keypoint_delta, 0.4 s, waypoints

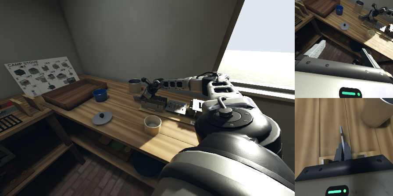R -45 400 636, -57 72 40, 34 -23 91, 5. L -297 107 22, 0 61 79, 100 5 -4, 110. Base. Head -51 33. Camera 1216, 0 54 84, 100 0 0

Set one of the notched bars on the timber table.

R500488500502499505499501496 B500500500
